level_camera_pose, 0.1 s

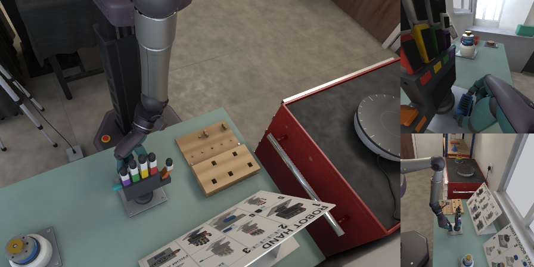R -111 802 354, 22 84 -50, -88 -5 -47, 25, tips 16 19 124, 15 73 125, 6 45 63, -10 43 56, -22 42 51. Base. Camera 839, 9 84 54, 99 -11 0
R472701338522584450412495453025t500500500i500500500m500500500r500500500l500500500 B500500500

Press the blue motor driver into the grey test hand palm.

R472701339522584450412495453010t502516497i503484496
